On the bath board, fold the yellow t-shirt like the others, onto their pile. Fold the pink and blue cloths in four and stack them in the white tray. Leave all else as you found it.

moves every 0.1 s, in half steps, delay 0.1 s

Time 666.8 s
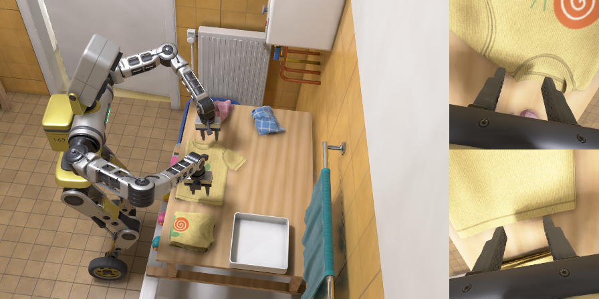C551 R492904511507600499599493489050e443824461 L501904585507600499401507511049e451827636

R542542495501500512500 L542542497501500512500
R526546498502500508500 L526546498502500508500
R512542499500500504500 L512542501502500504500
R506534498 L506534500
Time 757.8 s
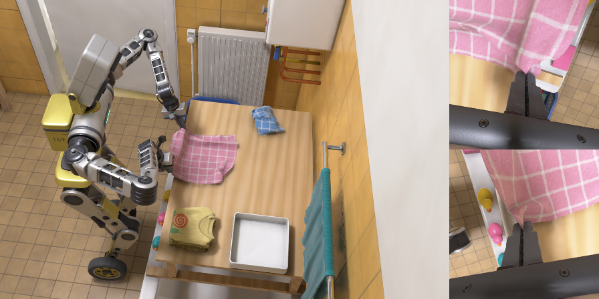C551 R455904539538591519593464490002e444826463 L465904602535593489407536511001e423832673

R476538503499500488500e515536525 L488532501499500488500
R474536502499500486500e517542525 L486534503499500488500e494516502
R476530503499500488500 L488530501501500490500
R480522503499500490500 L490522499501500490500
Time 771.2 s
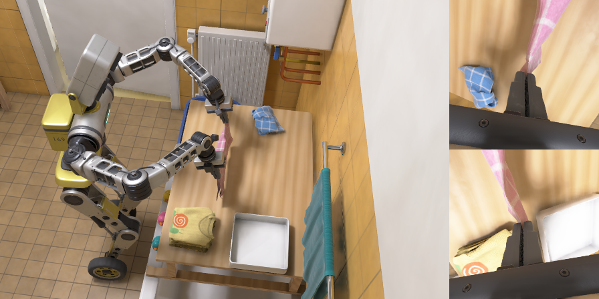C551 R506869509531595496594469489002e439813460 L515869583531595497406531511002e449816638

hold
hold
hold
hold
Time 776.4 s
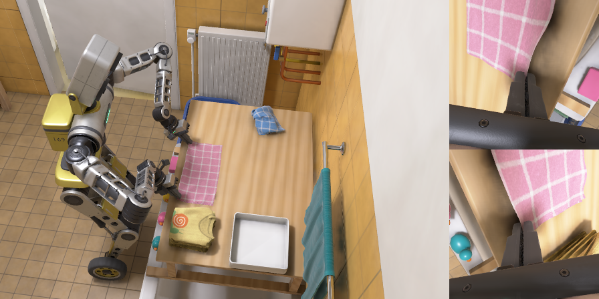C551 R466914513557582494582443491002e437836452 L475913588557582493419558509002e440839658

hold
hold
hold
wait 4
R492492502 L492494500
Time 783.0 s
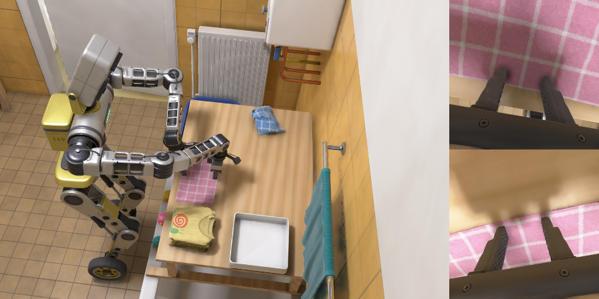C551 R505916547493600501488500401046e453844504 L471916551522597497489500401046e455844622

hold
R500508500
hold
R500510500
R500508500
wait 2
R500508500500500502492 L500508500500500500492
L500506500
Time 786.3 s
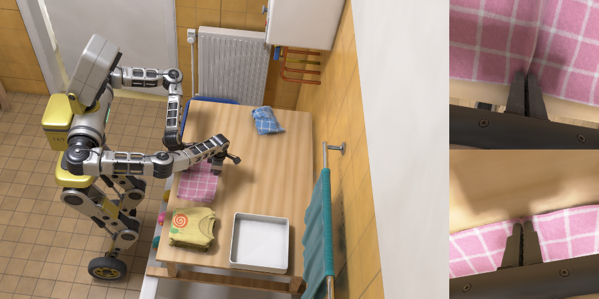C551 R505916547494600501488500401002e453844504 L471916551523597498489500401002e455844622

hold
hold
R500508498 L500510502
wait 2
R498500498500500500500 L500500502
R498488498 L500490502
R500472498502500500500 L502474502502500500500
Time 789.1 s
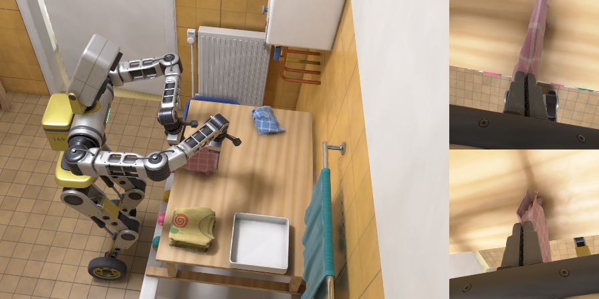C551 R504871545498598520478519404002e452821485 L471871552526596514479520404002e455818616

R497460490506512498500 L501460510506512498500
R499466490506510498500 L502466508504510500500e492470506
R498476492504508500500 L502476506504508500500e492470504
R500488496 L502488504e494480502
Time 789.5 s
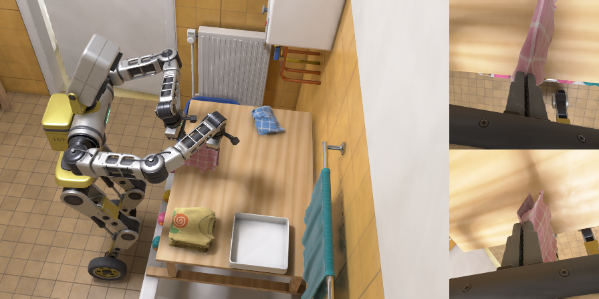C551 R503863543501597524471524407002e450819481 L471863553528595515470523407002e453812617

hold
hold
hold
hold
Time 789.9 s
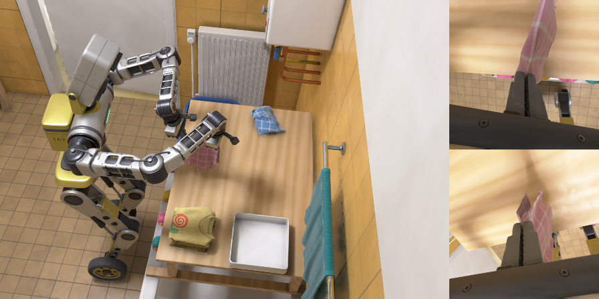C551 R503862542500597525470524408002e450818481 L471862554528595515470524408002e453811617

hold
hold
hold
hold
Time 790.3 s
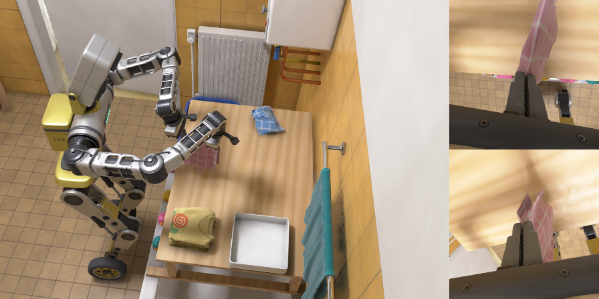C551 R503862542501597525470524408002e450818481 L471862554528595515470524408002e453811617

hold
hold
hold
hold
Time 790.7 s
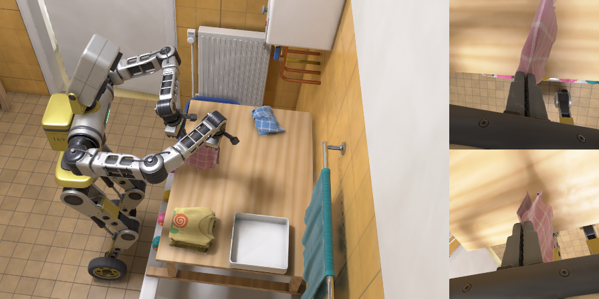C551 R503862542501597525470524408002e450818481 L471862554528595515470524408002e453811617

hold
R495500510502500498500 L496500506502500500500
R493500522504498498500 L491500515504496498500
R488502535506494498500 L486500525504494498500e493484514
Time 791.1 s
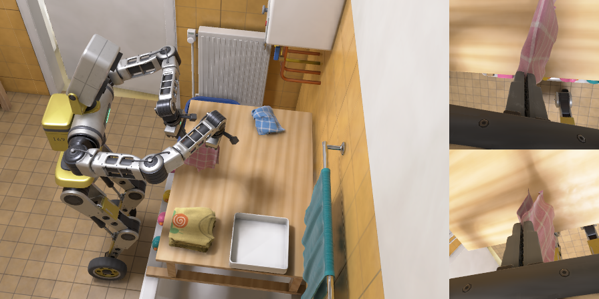C551 R503862544501597526470525408002e450819481 L470862555528594517471525408002e453811618

R485502545506492498500 L482502531506492498500e489474517
R483502547506490498500 L482502535506492498500e489476517
R483504547508490498500 L482502535506492498500
R485504545508492498500 L482504533508490498500
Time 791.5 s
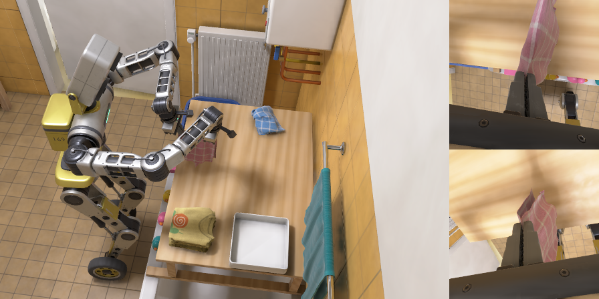C551 R500862554501595531477530407002e451820484 L467862562529593522477529407002e451806622

R485504543508492498500 L482504533508490498500e489482511
R486506541508492498500 L482504531508492498500e485470511
R483508543508492498500 L482506531508492498500e489480509
R483514545510492499500 L482514535510492499500e495492510
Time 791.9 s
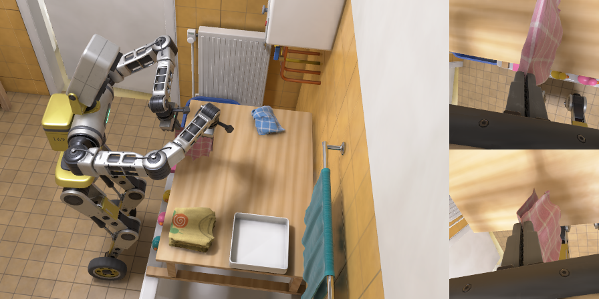C551 R496864565500593537483536408002e452821488 L463864570528591531484536408002e449802624

R483522545510492499500 L482522537510492499500
R484528541510492499500 L484528531510494499500
R486532533512492499500 L487532523510494499500
R493534516512496499500 L491534512510494499500
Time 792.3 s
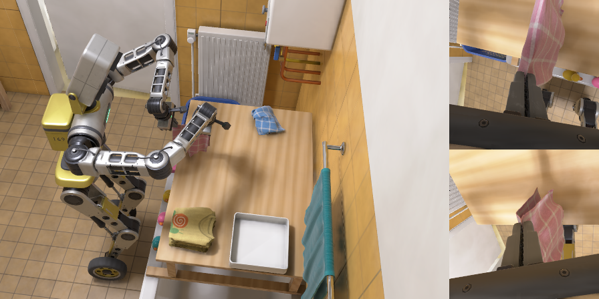C551 R493869572498590543489542410002e453826490 L460869576528588538489542410002e449803625

R498534498510498499500 L496534498510496499500
R499536484508498498500 L497536484510500501500
R497538476506500498500 L497540476508500500500
R498538472506500500500 L498538472506500498500
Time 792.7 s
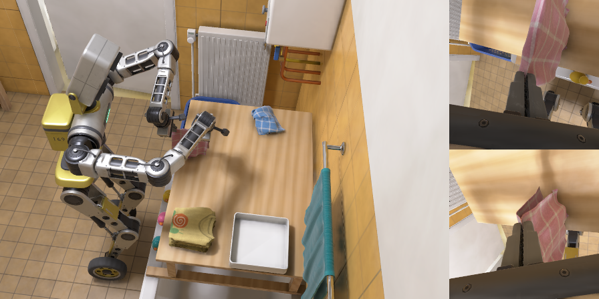C551 R493877570499588548490548413002e452832484 L459877574527585544490548413002e452807617

R498536470506500500500 L496536470506500498500
R498536470506500500500 L496534470
R496534470 L498534470502500500500
R496532468502500498500 L498532468502500500500
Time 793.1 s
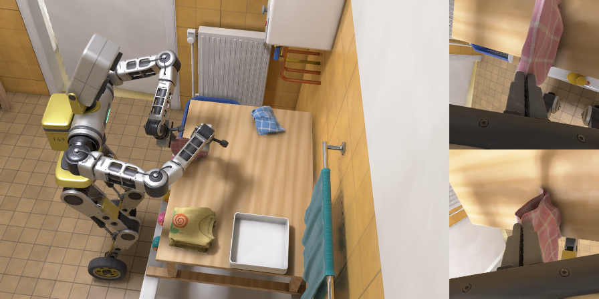C551 R492885564499586552490551415002e450837477 L458884567528584547491551415002e454812608

R496530468502500498500 L496532466
R498530466504500500500 L496530466502500500500
R498530466 L498530466504500500500
R496530466502500500500 L498530466
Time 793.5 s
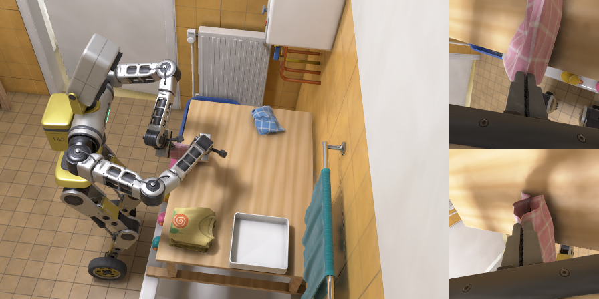C551 R491892556499584553490553416002e447841470 L457892559528583549491553416002e454817598

R496530466502500500500 L496530466502502498500
R496532464504500500500 L496530466502502498500
R496530466 L496530466
R496530468 L496530466502500500500
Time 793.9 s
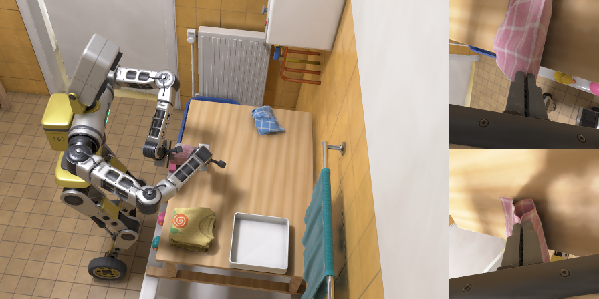C551 R490898549499583555490555417002e444845464 L457898553529582550490554417002e453822589

R498532468502500500500 L496532468502500500500
R498534468 L496532468502500500500
R498532468 L498532468e492536471
R496532468 L498532468
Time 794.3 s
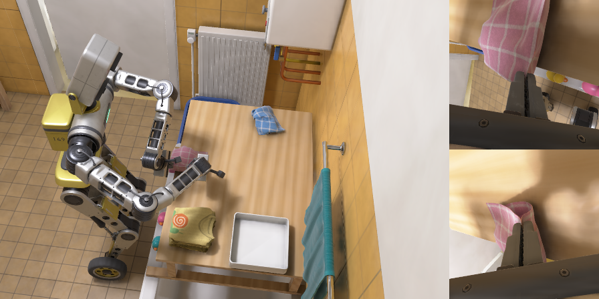C551 R489905542499583556490556417002e441848460 L456905546528581551491556417002e451829582

R496530466502500498500 L496532468502500500500
R496530464 L496528464
R496526464 L496526464e487556481
R498522472 L498522470e490572493
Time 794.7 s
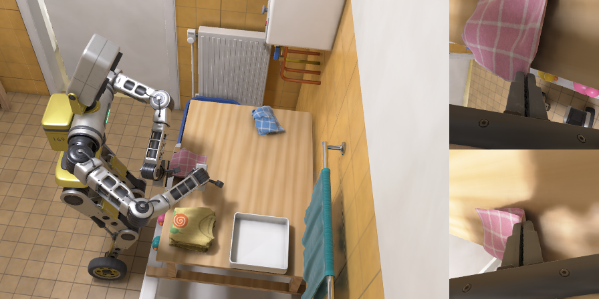C551 R488911534500582557491557418002e437851455 L455911538528581552491556418002e448838575

R499516480 L497518482e492566502
R499508490e498496496 L499508490e494536502
hold
hold
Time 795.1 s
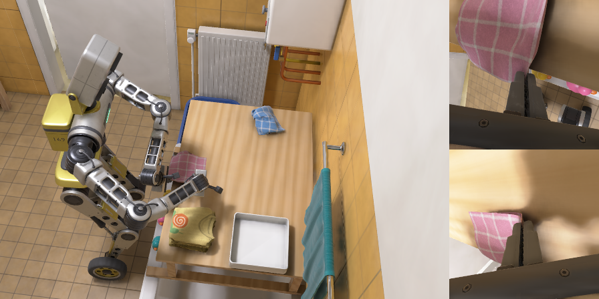C551 R488913532500582557491556418002e436851454 L455913535528581552491556418002e446847575

hold
hold
R500500500
R500500500500500500516 L500500500500500500516
hold
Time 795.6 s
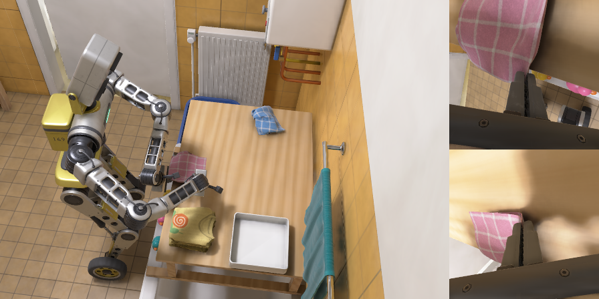C551 R488913532500582557491556418018e436851454 L455913535528581552491556418017e446847575

hold
hold
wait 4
R500492492 L499492490e496518502
R499484484 L497484484e490536497
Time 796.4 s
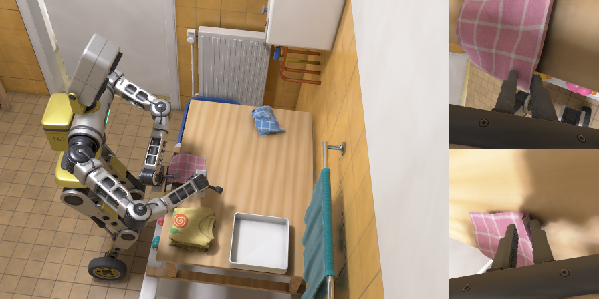C551 R488913531500582557491556418018e435851454 L455912535528581552491556418018e446848575

R497474478 L497478482498500500500e490536499
R497468478500498502500 L499482490e494522500
R499478484
R500492494
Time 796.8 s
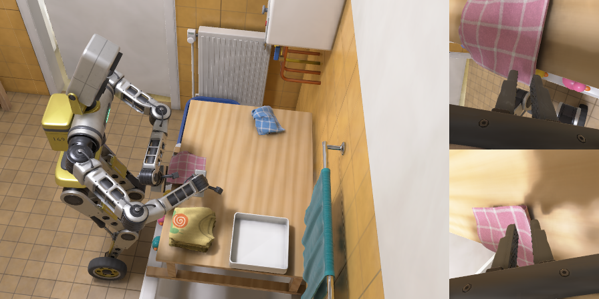C551 R488907527499582557491556418018e434848451 L454909532528581551491555417018e445853575

hold
hold
R500494500494500500500 L502494500494502502500
R502486498488500499500 L502486500486504503500e519480525
R502476498482500501500 L504476502476506505500e530466542
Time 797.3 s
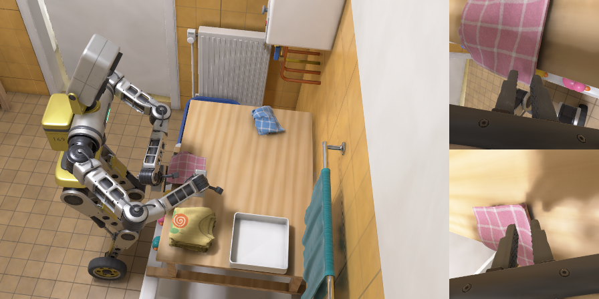C551 R488906527499585553491553416018e434847451 L454908532528584547489551415018e447851578

R500472496480500501500 L504470504470508506500e535456556
R500472494478502503500 L504468506469508508500e532456564
R500474492478504503500 L504470506471510508500e526458562
R498476492482514501500 L506472506482520507500e519458551
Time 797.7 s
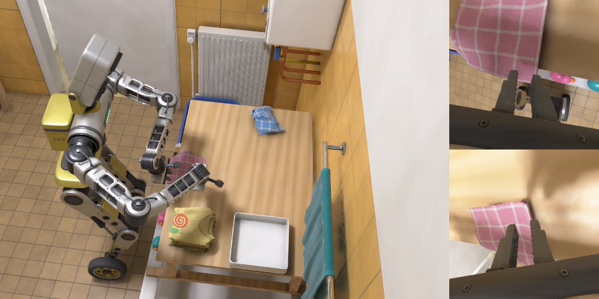C551 R488900526498591541489541409018e438840454 L455902533526592528482533407018e453842590

R496478492488526499500 L507474510492530504500e512462535
R497476490492534500500 L507476514498534504500e508476533
R495478488492534500500 L509478521500534504500
R493480488490532499500 L511478525500534504500
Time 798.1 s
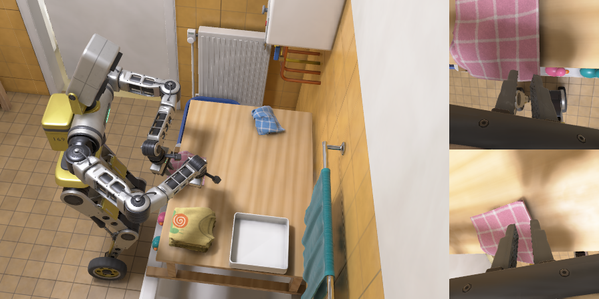C551 R487895524505594532471532410018e437835452 L456896536527595516461526412018e456836598

R491482485490532499500 L512478527500534502500
R491480485490534499500 L514478531500534502500
R489482483492534500500 L516480535500534504500
R487484483492534500500 L516482539498534504500
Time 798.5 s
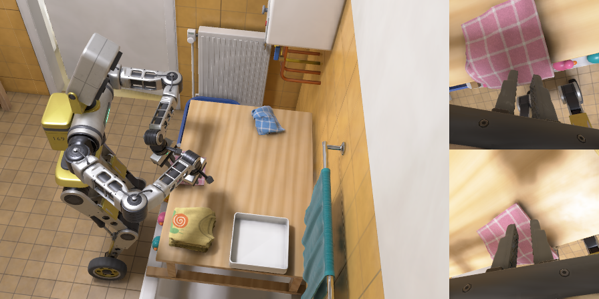C551 R485891521513596523450526417018e435831450 L459892542529595509440525424018e457833609

R487484481490534499500 L516484541498534504500
R485484479490532499500 L517484545500534504500
R485488479492532500500 L519486545500534504500
R487492481494526500500 L516490539500528502500
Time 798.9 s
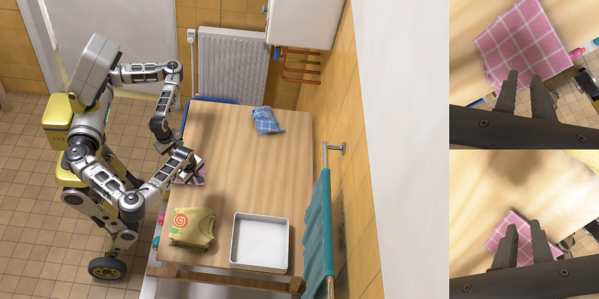C551 R482888516518598512430522432018e433828448 L464888552527596499420522445018e456830624

R491494487494520500500 L512494529500520502500
R494496494 L507496514
R498500498 L504498504500502500500
L500500500
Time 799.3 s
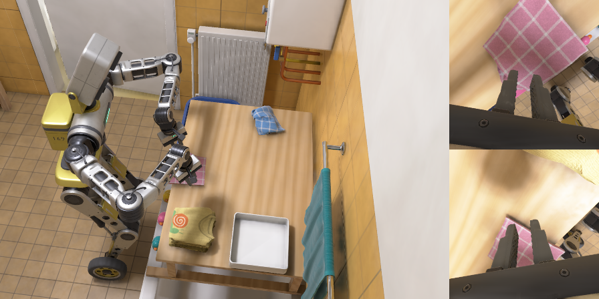C551 R481887514520598508424520438018e433827448 L465887556526597497415521452018e454830630

hold
B499500500
B491500500
B477500500
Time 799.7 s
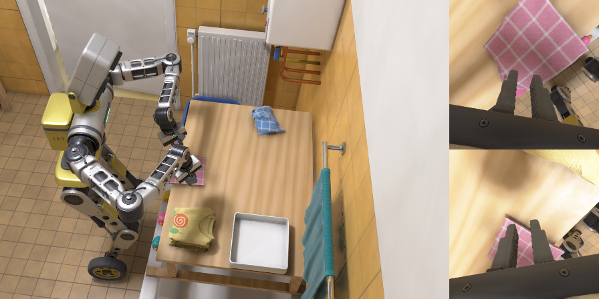C551 R480887514519598508424520438018e432827448 L465887556526597497415521452018e453830630

B462500500
B450500500
B444500500
B444500500
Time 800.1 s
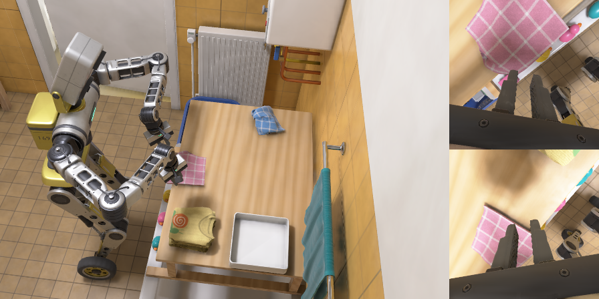C551 R460887515519598508424520438018e412827449 L445887557526597497415521452018e434830630

B451500500
B462500500
B478500500
hold
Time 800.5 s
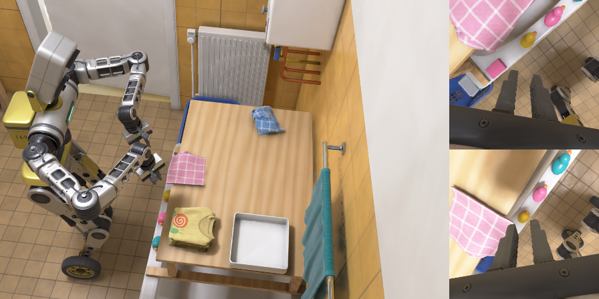C551 R442887515520598508424520438018e395827449 L427887557526596497415522452018e417830631

hold
hold
hold
hold
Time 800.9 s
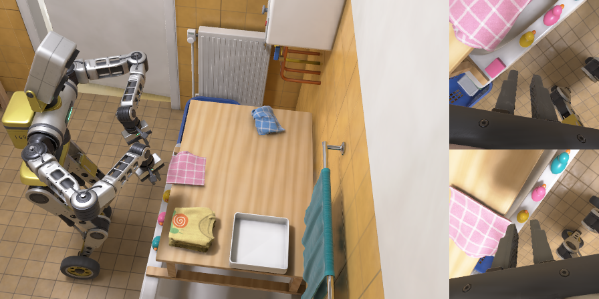C551 R443887515519598508424520438018e396827449 L428887557526596497415522452018e417830631

hold
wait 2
R500498500 L500498500
Re500506500 Le500504500
Re498510500 Le500508500
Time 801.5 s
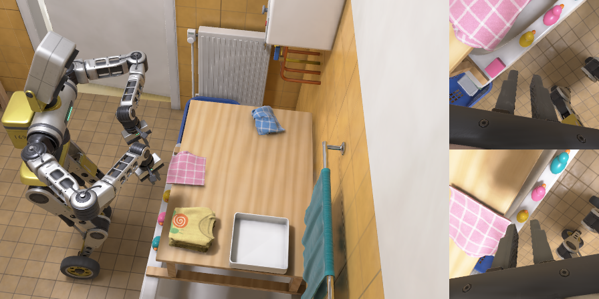C551 R443887515519598508424520438018e396828449 L428887557526596497415522452018e417830631

hold
Re498512500 Le500510500
Re498516500 Le500512500
Re498520500 Le498516500
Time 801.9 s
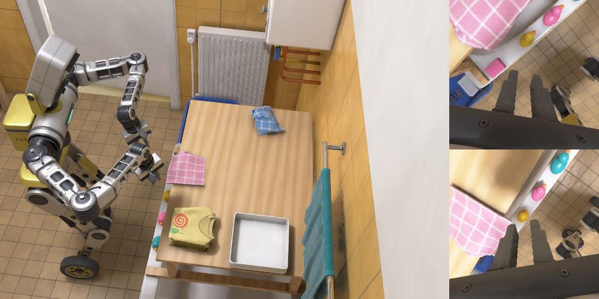C551 R443887515519598508424520438018e395831449 L428887557526596497415522452018e417833631

Re498518500 Le498514500
Re498520502 L500498500e500516498
Re500520502 Le498516500
Re498522502 Le498518500
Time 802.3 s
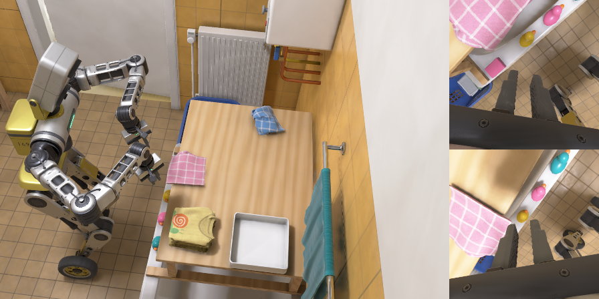C551 R443887515519598508424520438018e395835449 L428887557526596497415521452018e416836631

Re498524502 Le496520498
Re498526504 Le496522498
R500498500e500528504 Le496522498
Re500526504 Le496520498
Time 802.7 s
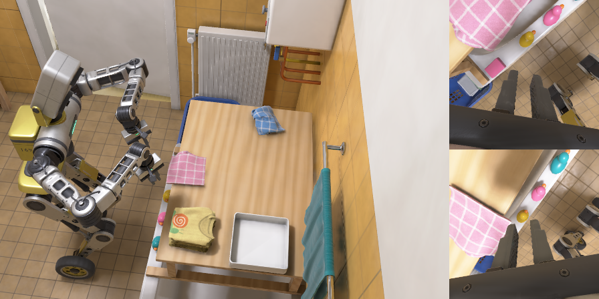C551 R443887515519598508424520438018e395840450 L428887557526596497415521452018e416841631

Re500524504 Le496520498
Re500522504 Le496520498
Re500522506 Le496518498
Re500522506 Le496520498
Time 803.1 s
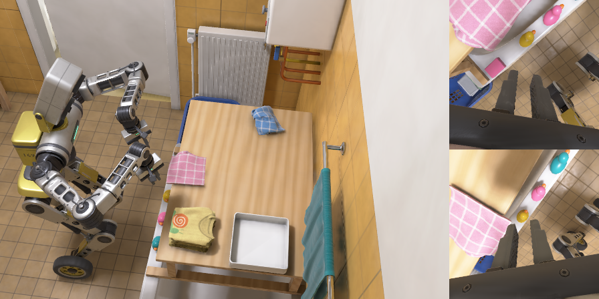C551 R443886515519598508424520438018e395845451 L428887557526596497415521452018e415845630

Re500524506 Le496520496
Re500522506 Le494520496
Re500524508 Le494520496
Re500526508 Le494522496
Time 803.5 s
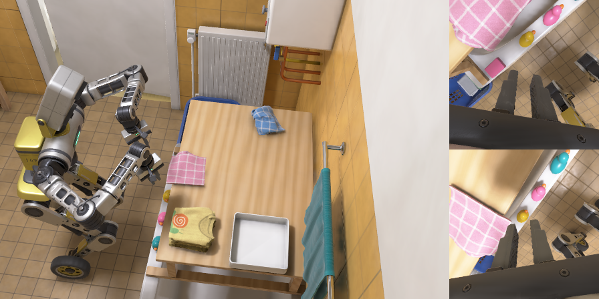C551 R443886515519598508424520438018e394850452 L428887557526596497415522452018e414849629

Re500524508 L500500500e494522496
R500502500e500524508 Le494522494
Re500522508 Le494518494
Re500518508 Le494516496
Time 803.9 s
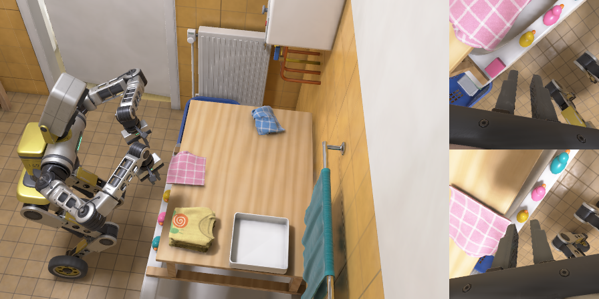C551 R443887515519598508424520438018e394855454 L428887557526596497415522452018e412854628

Re500512506 L500502500e496512496
Re500512504 Le498510498
Re500510504 Le498508498
R500502500
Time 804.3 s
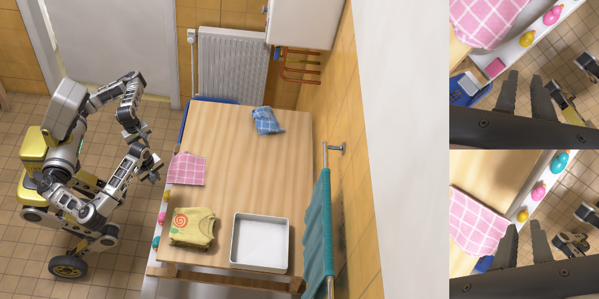C551 R443887515519598508424520438018e394858455 L428887557526596497415522452018e412856627

hold
hold
hold
R500502500498494498538 L500502502500502498538
R500502500496486496500 L502502504498504496500e491494512
